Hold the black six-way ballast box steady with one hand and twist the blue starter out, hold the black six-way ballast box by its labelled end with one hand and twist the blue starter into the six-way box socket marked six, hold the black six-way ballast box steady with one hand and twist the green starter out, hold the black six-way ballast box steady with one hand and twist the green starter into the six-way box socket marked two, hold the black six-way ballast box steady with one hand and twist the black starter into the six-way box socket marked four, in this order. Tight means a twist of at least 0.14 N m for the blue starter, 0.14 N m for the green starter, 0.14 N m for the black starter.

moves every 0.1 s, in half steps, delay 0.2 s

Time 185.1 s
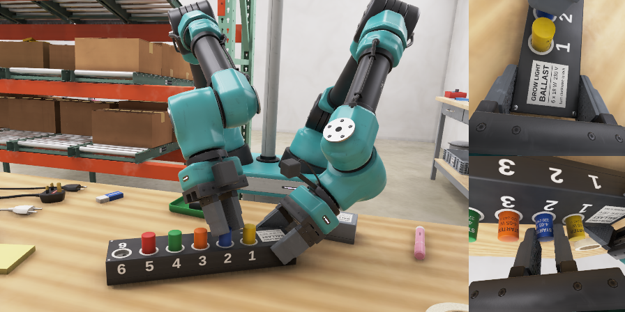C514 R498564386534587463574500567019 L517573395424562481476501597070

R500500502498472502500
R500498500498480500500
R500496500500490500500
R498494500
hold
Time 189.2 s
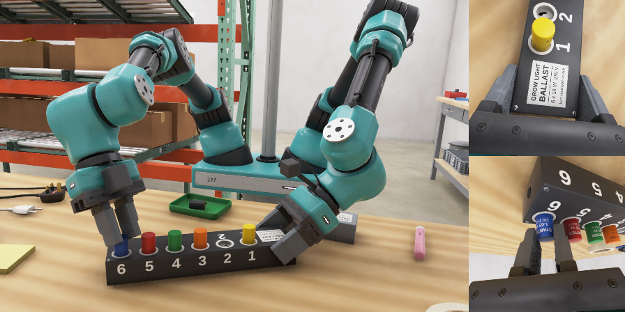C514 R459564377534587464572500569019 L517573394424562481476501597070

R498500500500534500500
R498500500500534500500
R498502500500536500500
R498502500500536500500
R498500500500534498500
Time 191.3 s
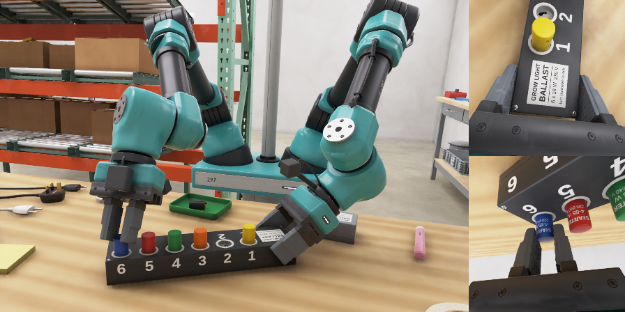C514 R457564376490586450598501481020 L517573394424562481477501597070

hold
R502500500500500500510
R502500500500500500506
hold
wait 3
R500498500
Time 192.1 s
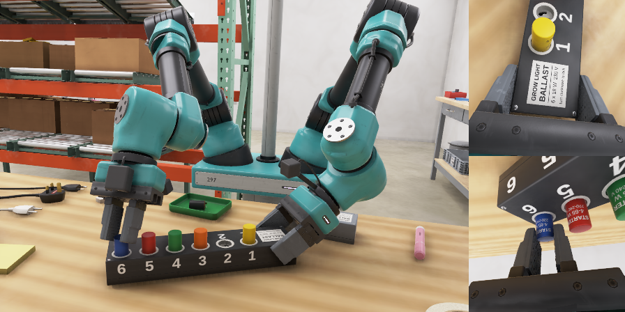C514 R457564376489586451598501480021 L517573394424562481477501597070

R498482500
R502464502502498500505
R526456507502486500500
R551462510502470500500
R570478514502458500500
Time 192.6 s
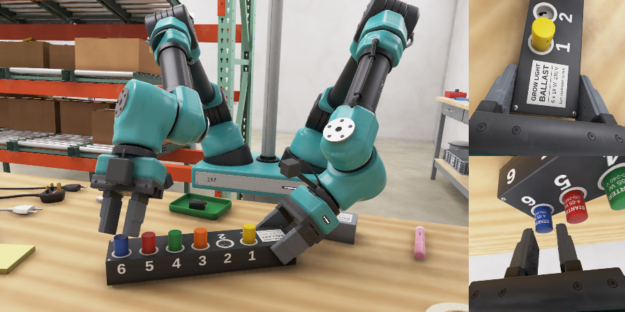C514 R458560376490587451598501481030 L517573394424562481477501597070

R577500517500452500500
R566510515498460500500
R547512511500472498500
R522510506500484498500
hold
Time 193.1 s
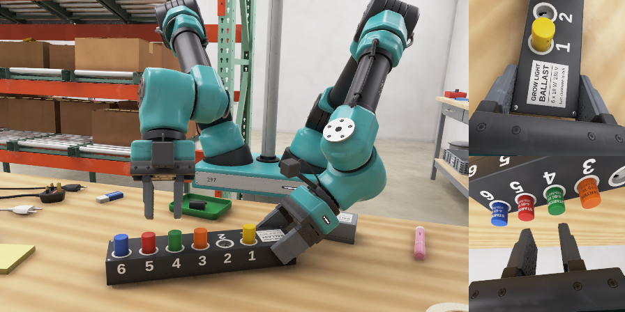C514 R476557380508587451598501518031 L517573394424562481477501597070

R500500500
hold
R500502500
R500508500
R500516500
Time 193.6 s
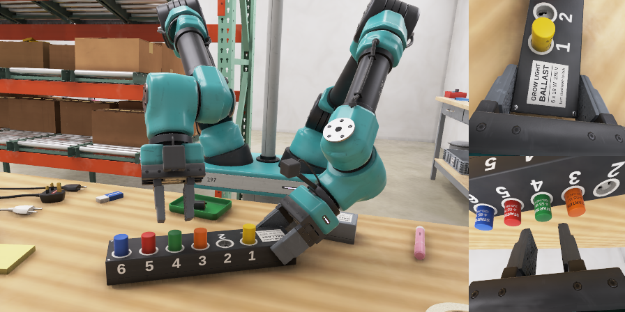C514 R478557381511586451597500523031 L517573394424562481477501597070

R500524498
R500526498
R498522500
R498514500
R500508500
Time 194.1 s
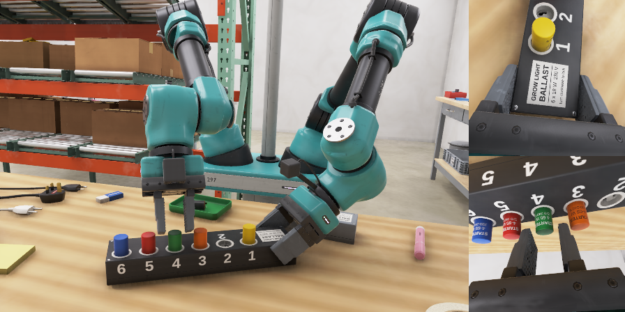C514 R478563381511586451597500523031 L517573394424562481477501597070

R500504500
hold
R500500500502502500478
hold
R500500500500500500500
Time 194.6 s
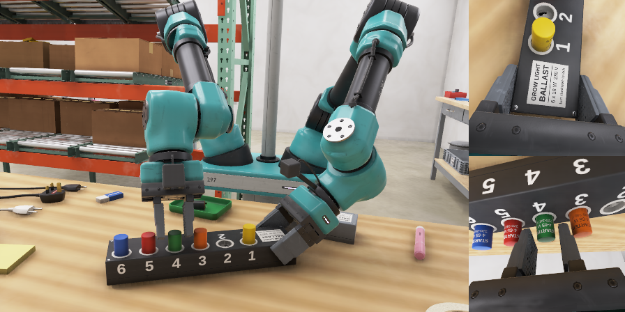C514 R477564381511587452597500522027 L517573394424562481477501597070

hold
R500500500
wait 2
R500500500500490500500
R502500500500476500500
R502500502500466502500
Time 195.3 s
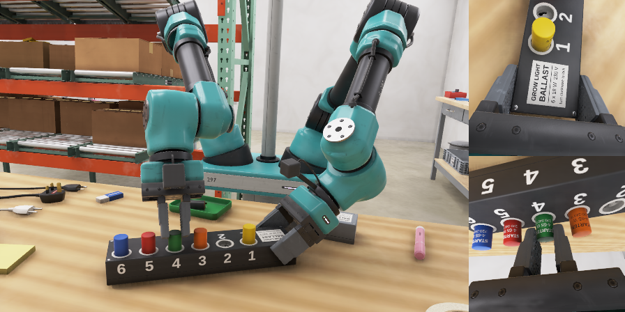C514 R478564381513587452597500525019 L517573394424562481476501597070

R502500502498462502500
R502500502500462500500
R502500502500460500500
R502500502500460500500
R500500502500462500500
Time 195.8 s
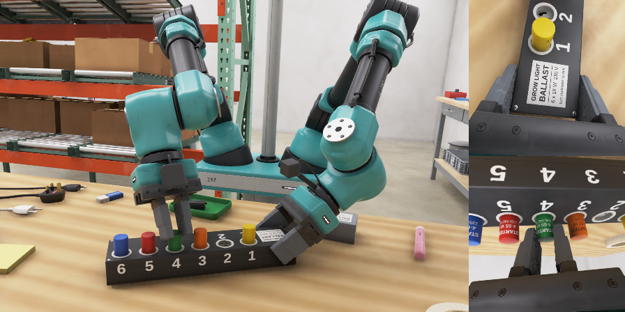C514 R478564381527587458585500553019 L517573394424562481477501597070

R500502502500462502500
R500502502500462502500
R500502502500462500500
R500502502498462500500
R500502502498462500500
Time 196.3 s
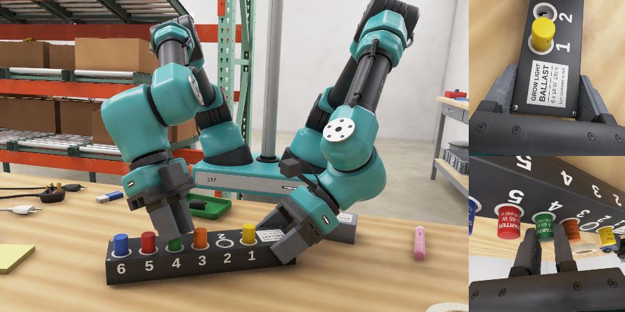C514 R479564382540587470561499580019 L517573395424562481477501597070

R500502502500462500500
R500502502500468500500
R500500500500476502500
R500498500500484502500
R500496500
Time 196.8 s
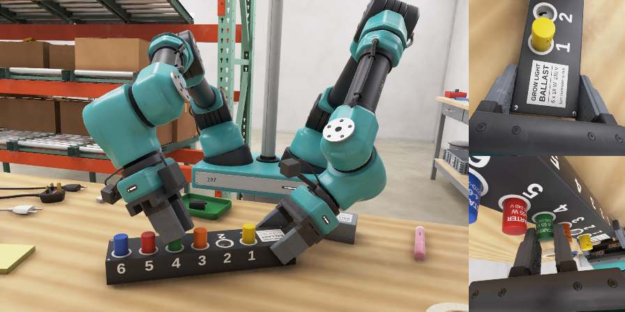C514 R479564382548587486530499596019 L517573395424562481477501597070

R500496500
hold
hold
hold
R500480500
R502460500500502500500
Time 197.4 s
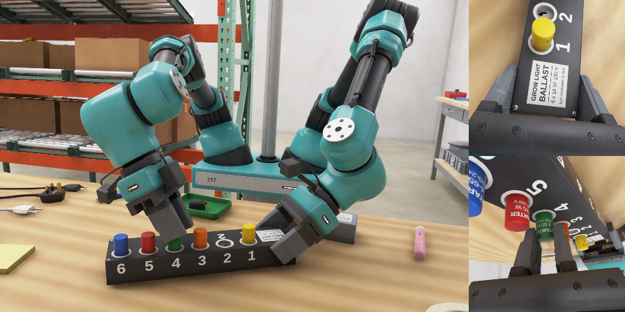C514 R479563382548587487527500596019 L517573395424562481477501597070

R513444502498504500500
R530444506
R562460514500502500500
R586492519502504500500
R577514517
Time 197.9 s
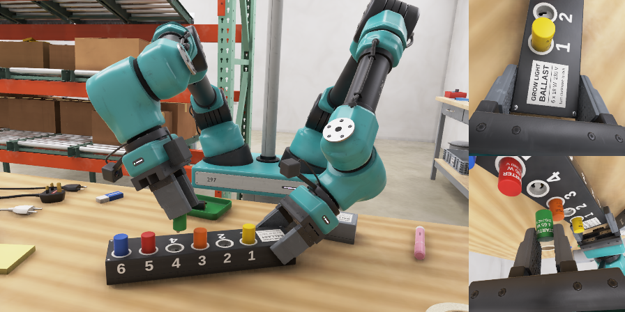C514 R484551383547587485529501596019 L517573395424562481477501597070

R551528512500502500500
R524538505
R509540502
R500528500
hold
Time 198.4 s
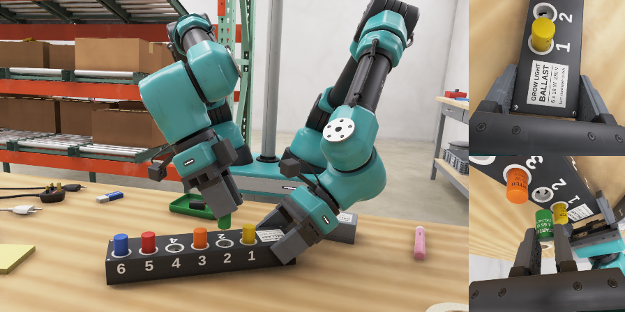C514 R499558387547587485531500595019 L517573395424562481477501597070

hold
hold
R500502500
R500506500
R500510502500502498500
R500510502
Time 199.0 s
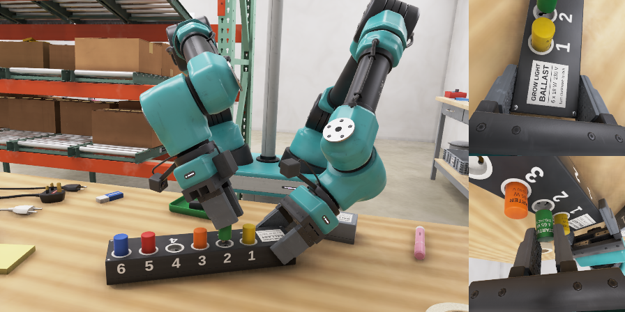C514 R499560387547587485531500595019 L517573394424562481477501597070

R500508500498500500500
R500510498
R500510500
R500510500
R500508500
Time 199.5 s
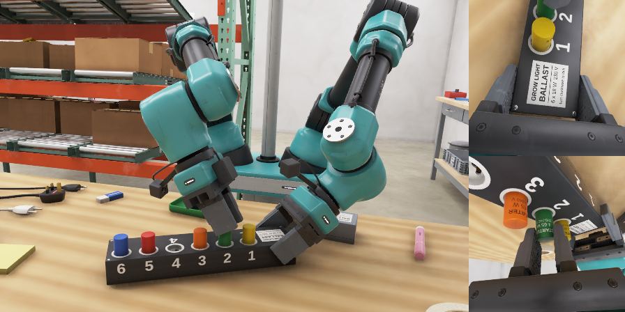C514 R499563387547587484531500595019 L517573394424562481477501597070

R500506500500502500500
R500502500500510500500
R500502498500522500500
R500502498500532500500
R500502498500536500500
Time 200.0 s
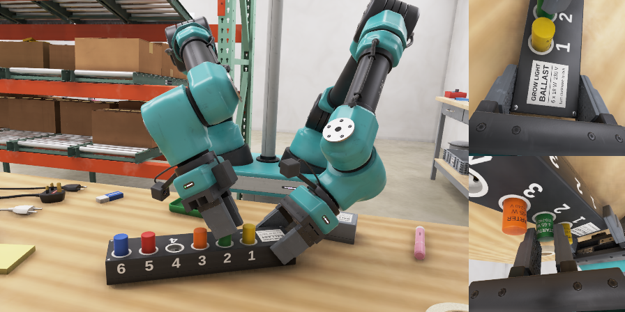C514 R499564387547587482536500593019 L517573395424562481477501597070

R500502498500536500500
R498502498500534500500
R498502498500534500500
R500502498500534500500
R498502498500534500500
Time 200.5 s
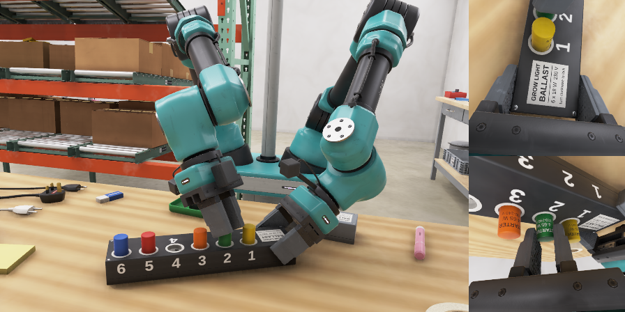C514 R498564386537587466567500574019 L517573395424562481477501597070

R498502500500536500500
R498502500502536500500
R498502500502536500500
R498502500500534500500
R498502500500536500500
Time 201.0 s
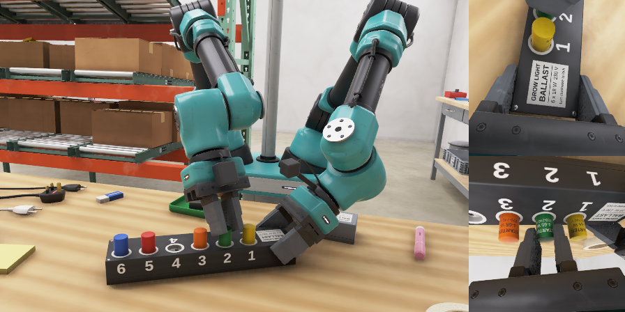C514 R498564386523587456588501548019 L517573395424562481477501597070

R498502500502536500500 L500500500502498502500
R498502500502536498500
R500502500500528498500
R500502502500518500500
R500502502500510500500
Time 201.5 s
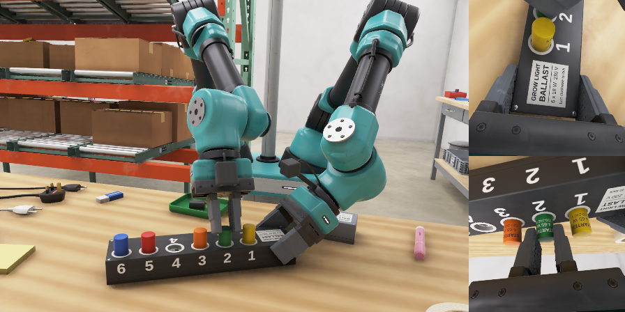C514 R497564385509587451598500519019 L517573395424562481477501597070

hold
hold
hold
R500502500502506500500
R500502500502508500500
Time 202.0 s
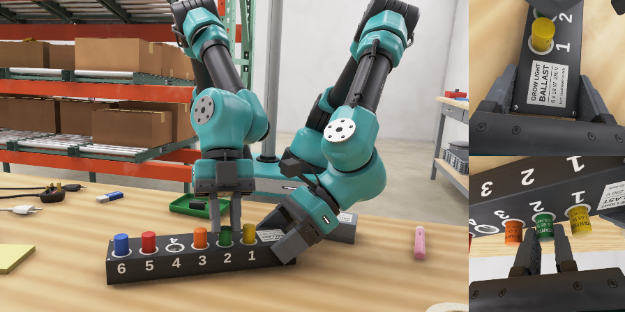C514 R497564385507586450599500515020 L517573395423562481477501597070

R500502500500506500500
R502500500500504500500
hold
hold
R500500500500500500500
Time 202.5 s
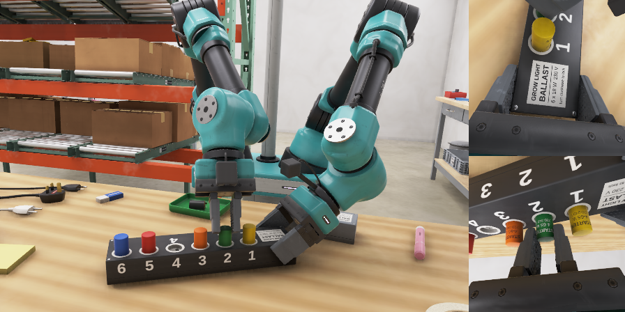C514 R497564385505586450599500511020 L517573395423561481477501597070

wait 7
R500500500500500500511 L500500500502498500512
hold
hold
hold
R500496500 L500496500
R500480500 L500476500
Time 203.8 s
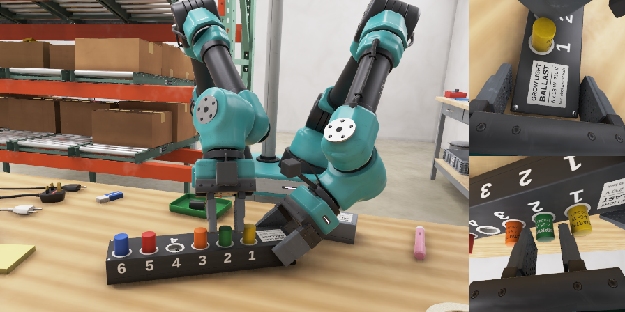C514 R497564385505586450599500511031 L517573395424562481476500597082

R498462502502502498509 L500452500
R491454508508506490500 L498436502498504498500
R483452516516510480500 L497430505493508495462
R478456523525514470500 L493444514482520489500
R475466528531516463500 L484468524470532482500
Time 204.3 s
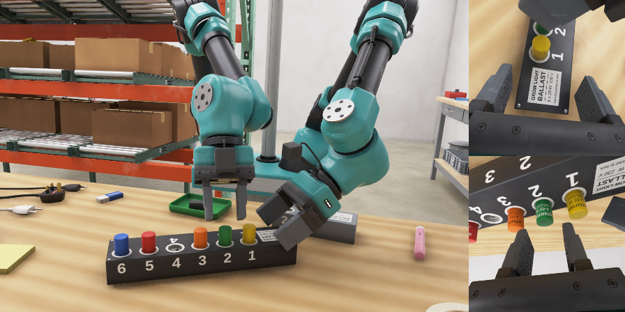C514 R495556387508588454600495508040 L517562395424562482478502598082

R470466533537518460500 L480484531463542477500
R466462535540520457500 L480492533458548474500
R465460538544520456500 L481500535456550472500
R463460538546520458500 L479500535458552472500
R463460538549520459500 L481498535460554474500
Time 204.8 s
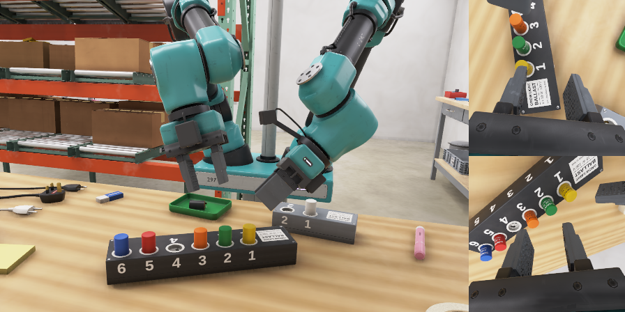C514 R489547394532592476593464487040 L513555401430570486511530595045

R463460538551520461500 L481500535460554475500
R463460536552518465500 L481500535462556475500
R466462533549514470500 L480500533466556474500
R469470529542512475500 L481500535469558476500
R476476521533508481500 L481498535469560476500
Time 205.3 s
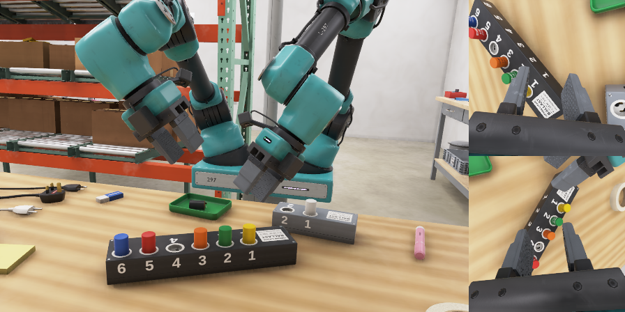C514 R478534405564576508568448448040 L507555412445583489567552553044

R486486513522504487500 L481498535471560477500
L479500537473562477500
L481500535477562478500
L481498535479566478500
L482498534481566477500
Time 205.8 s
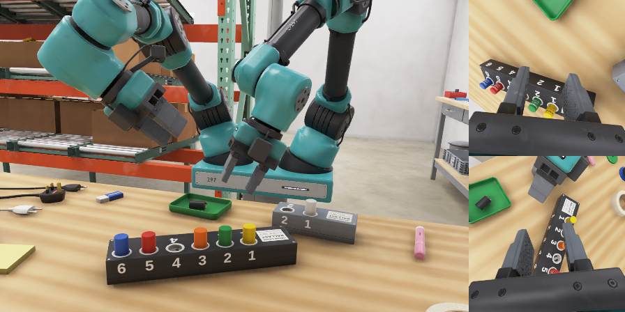C514 R474529409574565519559453434040 L502555420458590492591542499044

L481498535481566479500
L481500535484566481500
L481498535486566480500
L480498533490566482500
L481498535492570481500
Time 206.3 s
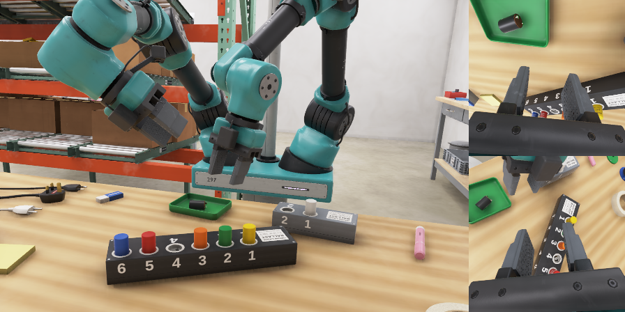C514 R474530409574565520559453434040 L496555431476597496573516433044

L482502534494568481500
L481502535496568482500
L482516532496564482500
L484538530497560484500
L486552523498546488500
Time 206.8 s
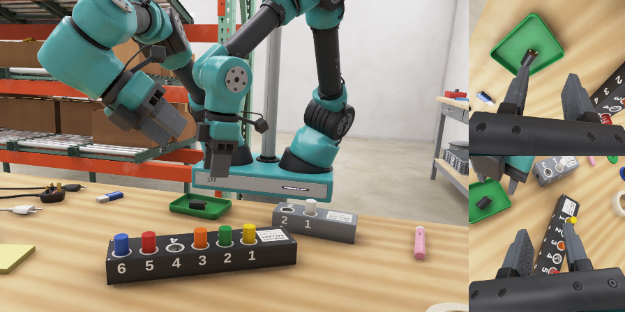C514 R474530409574565520559453434040 L490555440492600500518502402044

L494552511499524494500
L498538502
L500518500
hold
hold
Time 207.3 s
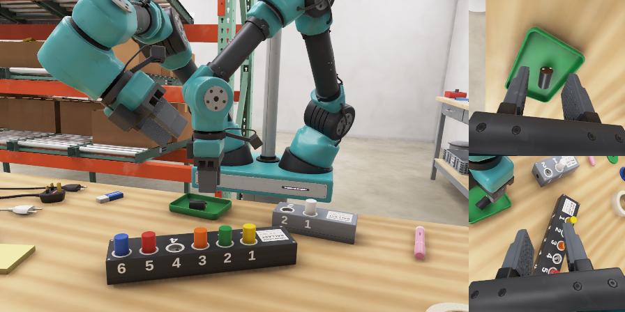C514 R474530409574565520559453434040 L488566444500600500490500400044

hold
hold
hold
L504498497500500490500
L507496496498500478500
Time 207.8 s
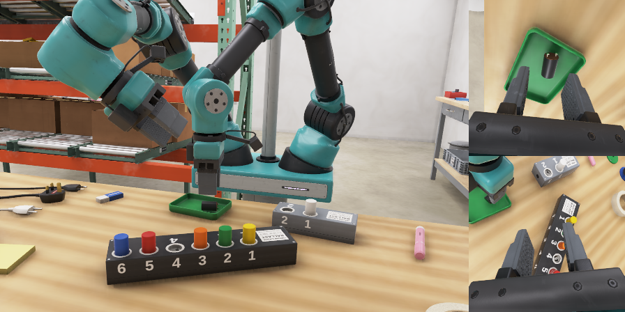C514 R474530409574565520559453434040 L488566444500600500491500400044

L511494496497498466500
L515492495496498458500
L516492497495498454500
L514490497495498456500
L509492496497498464500
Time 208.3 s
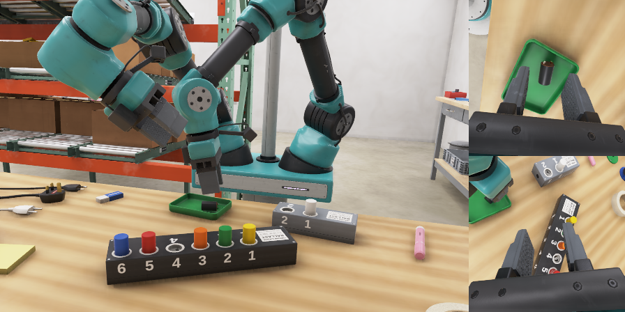C514 R474530409574565520559453434040 L491565443527596498492500400044

L507496496497498474500
L506498499497500486500
hold
hold
hold
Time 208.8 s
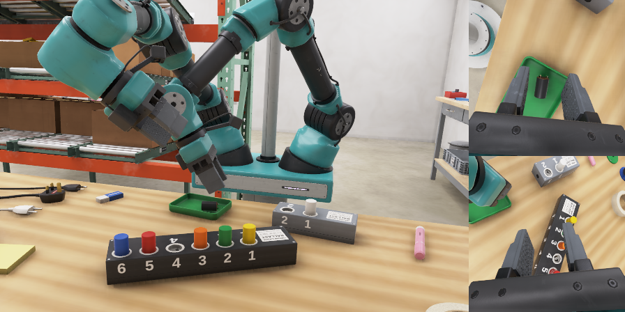C514 R474530409574565520559453434040 L493563443549587496493500400044

L500512500502500500487
L502522502
L502526500
L500524500
L500526500
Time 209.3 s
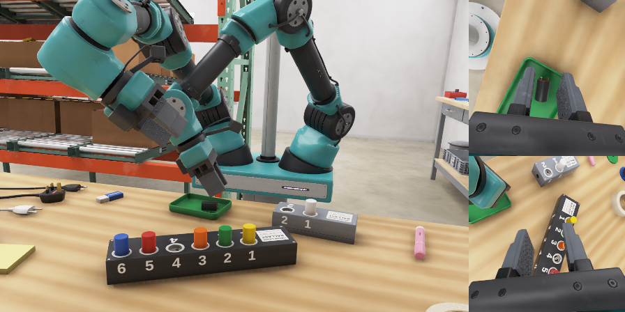C514 R474530409574565520559453434040 L494567443550587497493500400031

L500526502
L500524500
L500520500
L500514500
hold
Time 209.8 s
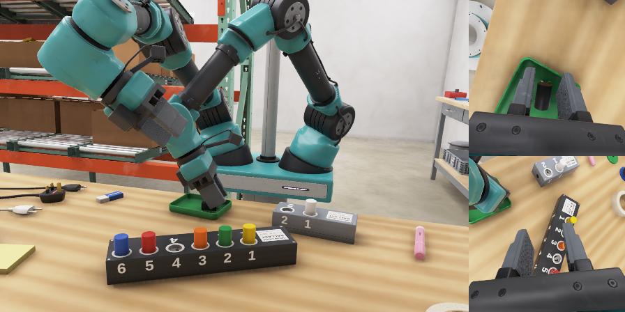C514 R474530409574565520559453434040 L494574443550587497493500400031

hold
L500500500500500500478
hold
hold
hold
hold
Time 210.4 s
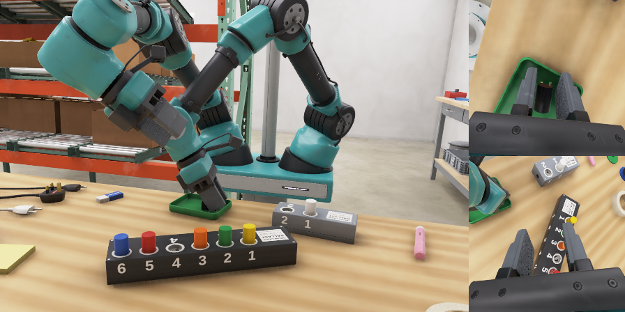C514 R474530409574565520559453434040 L494574443550587497493500400021

hold
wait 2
L500478500
L500456500
L498438500
L500432498499500504500
